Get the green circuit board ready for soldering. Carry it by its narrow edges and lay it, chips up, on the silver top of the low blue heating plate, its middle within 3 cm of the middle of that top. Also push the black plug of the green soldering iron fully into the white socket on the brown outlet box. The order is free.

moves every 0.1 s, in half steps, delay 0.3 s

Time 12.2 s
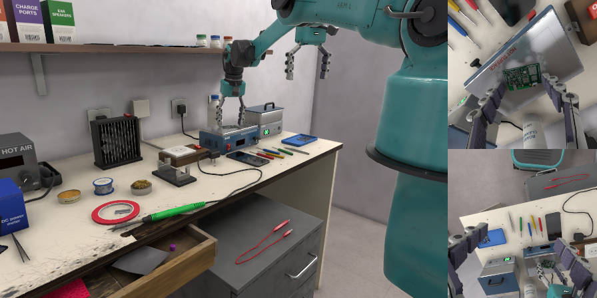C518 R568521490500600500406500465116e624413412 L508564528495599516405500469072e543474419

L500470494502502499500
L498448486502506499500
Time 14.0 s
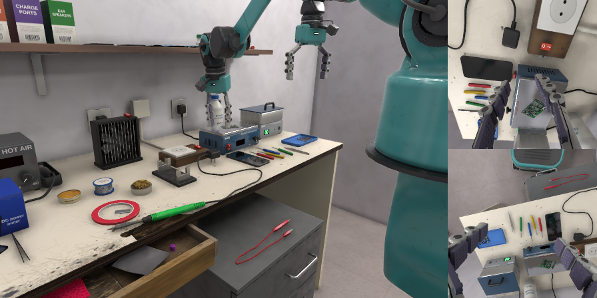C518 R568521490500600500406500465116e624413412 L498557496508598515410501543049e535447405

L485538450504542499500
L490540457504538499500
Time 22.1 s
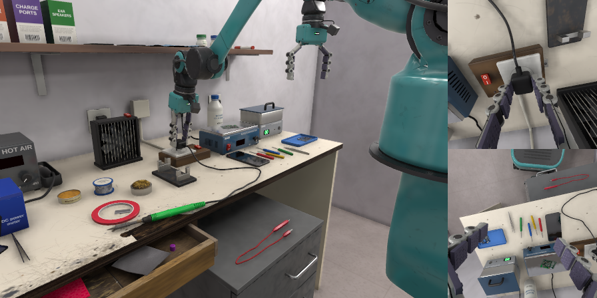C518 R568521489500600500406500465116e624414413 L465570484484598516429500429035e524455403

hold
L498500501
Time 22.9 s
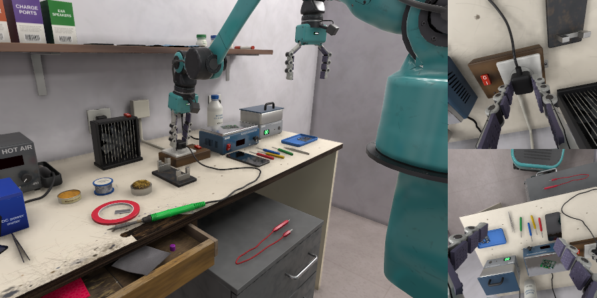C518 R568520489500600500406500465116e624413412 L465570484485598515429500429035e524454403

R500500500 L498518501
hold
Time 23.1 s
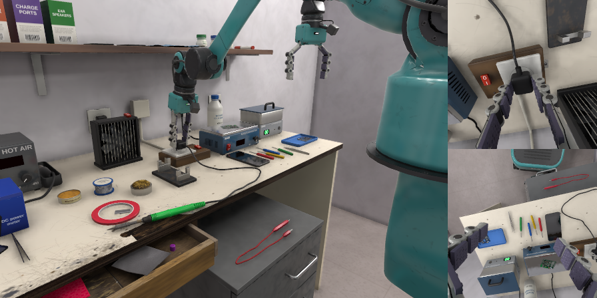C518 R568520489500600500406500465116e624413412 L465570484485598515429500429035e524455403

hold
L498518501
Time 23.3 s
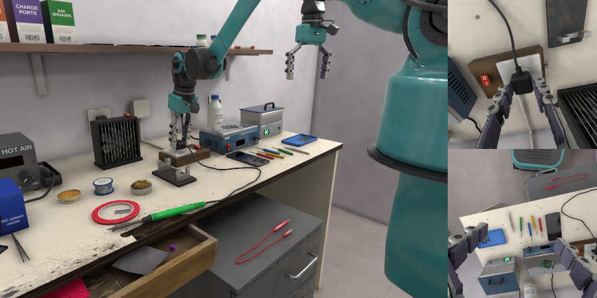C518 R568520489500600500406500465116e624414412 L465571484485598515429500429035e524455403

hold
hold
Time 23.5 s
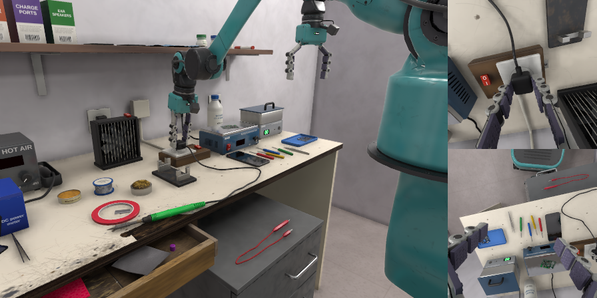C518 R568521489500600500406500465116e624414413 L465571484485598515429500429035e524455403

L498522501
L498524501
L498526501
R498498501 L498528501
L498530501
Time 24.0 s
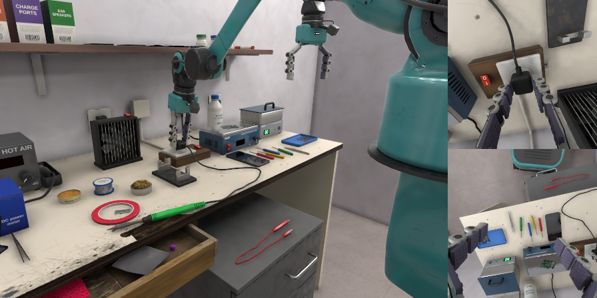C518 R568521489500600500406500465116e624414413 L465571484485598515429500429035e524455403

L498532501
hold
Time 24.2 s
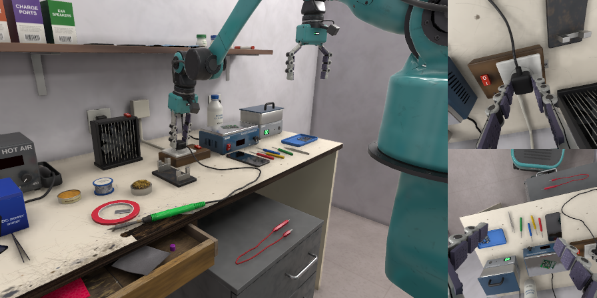C518 R568520489500600500406500465116e624414413 L465571484485598515429500429035e524456403

hold
L499534502500500500500
L497532503498500499500
L497532503497500497500
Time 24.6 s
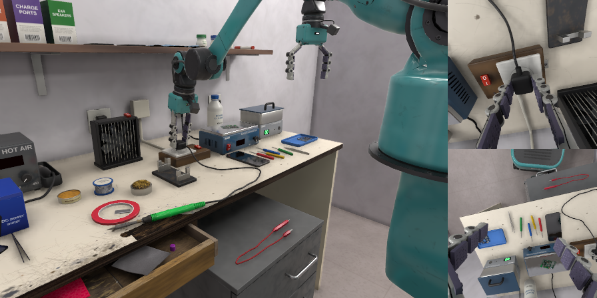C518 R568520489500600500406500465116e624414413 L465571484486598515429500429035e524456403

hold
L497524503499500496500
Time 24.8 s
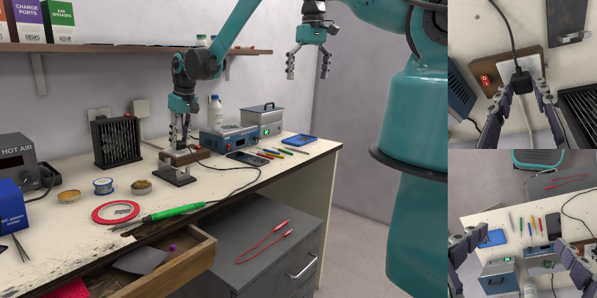C518 R568520489500600500406500465116e624414413 L465571484486598514429500429035e524456403

L497522503497500497500
hold
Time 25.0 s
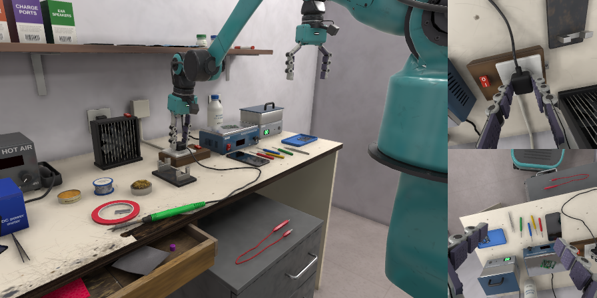C518 R568521489500600500406500465116e624414413 L465572484487598513429500429035e523457403

hold
hold
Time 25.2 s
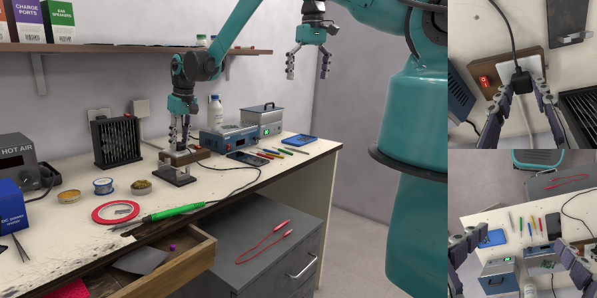C518 R568520489500600500406500465116e624414413 L464572484487598513429500429035e523458404

L500512500
L500504500
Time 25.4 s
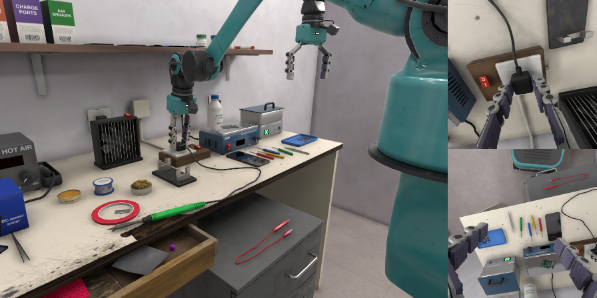C518 R568520489500600500406500465116e624414413 L464572484489599512429500429035e523459404

L500496500
L502492499
L502490499
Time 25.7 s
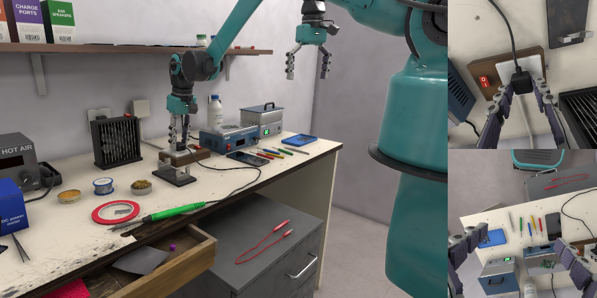C518 R568520489500600500406500465116e624414413 L464572484489599512429500429035e523459404

hold
hold
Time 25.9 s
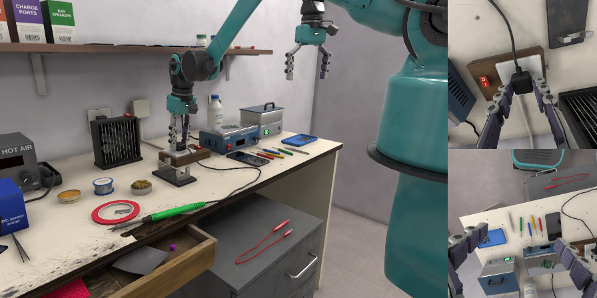C518 R568521490500600500406500465116e624414413 L464572484489599512429500429035e523458403

hold
L503494497500500500500
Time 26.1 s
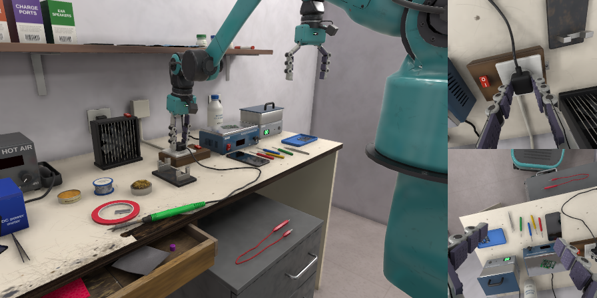C518 R568521490500600500406500465116e624414412 L464572484489599512429500429035e523457403

hold
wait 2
L502496499
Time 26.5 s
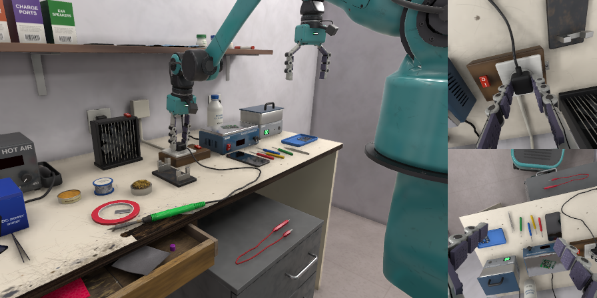C518 R568521490500600500406500465116e624413412 L464572484489599512429500429035e523457403

hold
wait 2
L501496498500500500521
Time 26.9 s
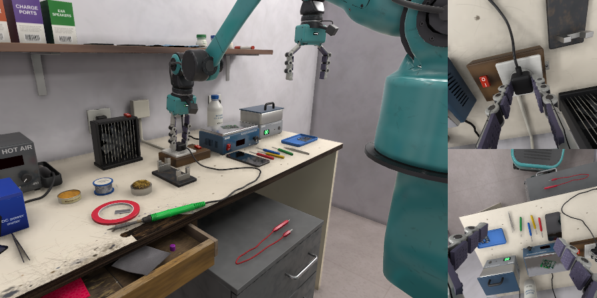C518 R568521490500600500406500465116e624413412 L464572484489599512429500429035e523457403

hold
hold
hold
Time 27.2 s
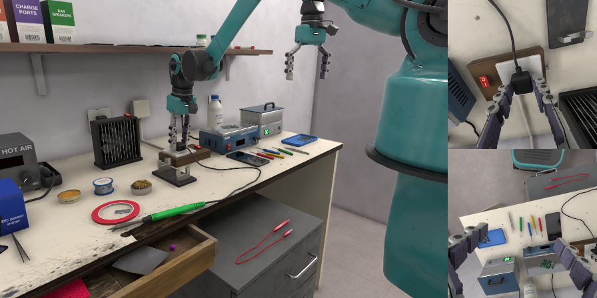C518 R568521489500600500406500465116e624413412 L464572484489599512429500429035e523457403

L502496499
hold
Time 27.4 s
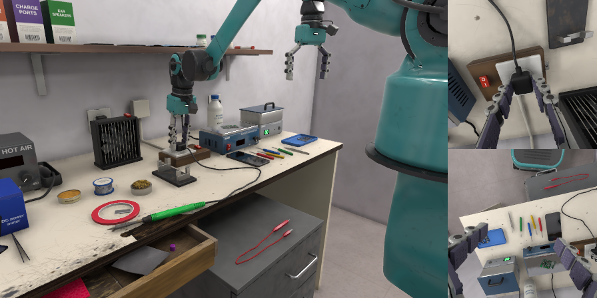C518 R568521490500600500406500465116e624413412 L464572484489599512429500429043e523457403

L502490499
L502466499
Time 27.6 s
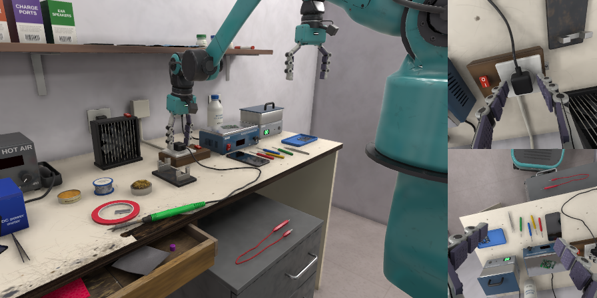C518 R568521489500600500406500465116e624413412 L464572484489599512429500429056e523457403

L503436497
L508408491
L513394481
